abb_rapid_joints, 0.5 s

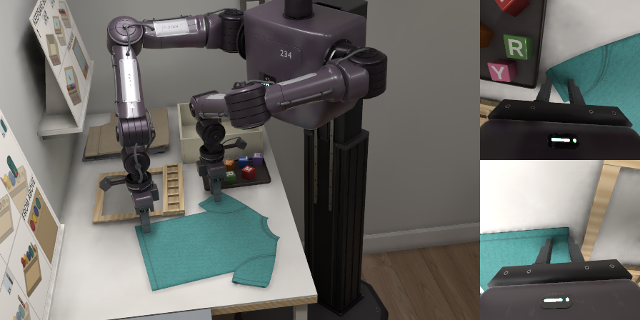R joints 99 31 -128 94 -56 5 0, 486 -176 19, 0 0 -100, -47 -89 0, 31. L joints 88 -19 -114 93 -67 -3 -5, 262 -139 19, 0 0 -100, 47 88 0, 31. Torso joints 733. Base. Camera 1280 1072 1096, -58 -63 -52, -71 70 -5
T_ROB_R: MoveAbsJ [98.9,30.7,-128.4,94.0,-55.5,5.0,0.1], vmax, fine, tool0;
T_ROB_R: g_MoveTo 31.3;
T_ROB_L: MoveAbsJ [88.4,-19.4,-114.0,93.3,-66.8,-3.3,-5.5], vmax, fine, tool0;
T_ROB_L: g_MoveTo 31.3;
Set_torso [733.2];
Set_base [0.0,0.0,0.0];

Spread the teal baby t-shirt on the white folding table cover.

T_ROB_R: MoveAbsJ [98.4,30.4,-128.5,93.5,-55.2,5.0,0.0], vmax, fine, tool0;
T_ROB_L: MoveAbsJ [85.6,-18.5,-112.9,92.4,-68.9,-5.4,-7.1], vmax, fine, tool0;
Set_base [0.0,0.1,0.0];
